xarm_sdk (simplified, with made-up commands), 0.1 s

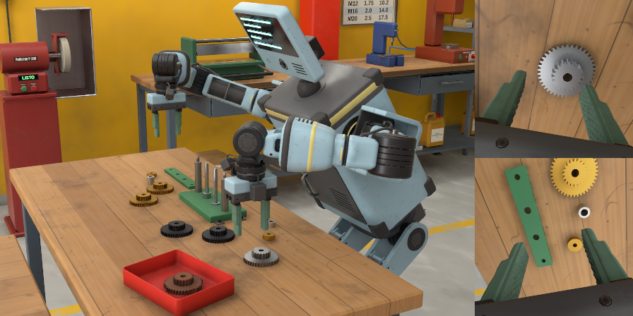R 478 -269 170, 0 0 -100, 100 0 0, 58. L 519 362 82, -1 0 -100, -100 1 1, 58. Base. Camera 1185 1615 643, -43 -86 -27, -89 45 0
right.set_servo_cartesian([477.7, -268.8, 169.8, 179.8, -0.2, 89.8])
right.set_gripper_position(445)
left.set_servo_cartesian([519.1, 361.5, 82.5, 179.6, 0.2, -90.5])
left.set_gripper_position(445)
base.move(0.0, 0.0, 0.0)

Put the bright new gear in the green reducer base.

right.set_servo_cartesian([478.7, -269.0, 169.3, 179.7, -0.2, 89.7])
left.set_servo_cartesian([520.1, 361.3, 82.1, 179.6, 0.3, -90.5])
base.move(-26.8, -6.5, 0.2)
